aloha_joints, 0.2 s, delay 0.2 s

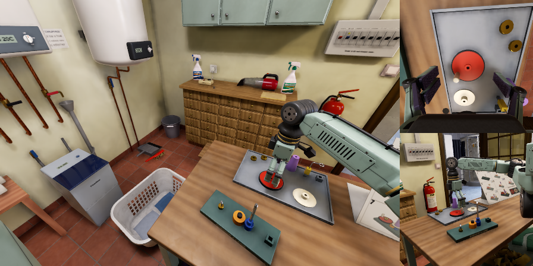R joints 54 101 -79 102 104 -98 -36, 713 -14 912, -1 0 -100, 100 -8 -1, 108. Torso joints 606. Base. Camera 234 43 1354, 72 40 -57, 49 -87 0
[0.944, 1.763, -1.382, 1.783, 1.810, -1.717, -0.621, 0.90, 0.606, 0.000, 0.000, 0.000]

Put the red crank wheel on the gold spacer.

[0.943, 1.749, -1.403, 1.790, 1.782, -1.695, -0.629, 0.90, 0.606, 0.000, 0.000, 0.000]
